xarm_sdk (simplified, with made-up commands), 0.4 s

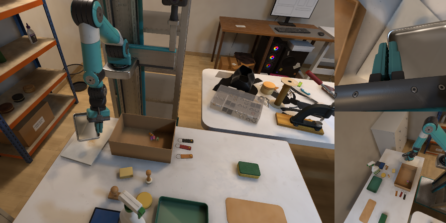R 623 -87 125, 40 2 -92, 58 -78 23, 2. Camera 1209 293 817, -75 -7 -66, -14 99 5
arm.set_servo_cartesian([622.5, -87.0, 125.4, 165.8, -18.8, 41.1])
arm.set_gripper_position(20)

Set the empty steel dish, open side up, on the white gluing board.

arm.set_servo_cartesian([636.0, -106.5, 79.1, 175.0, -33.0, 16.2])
arm.set_gripper_position(0)
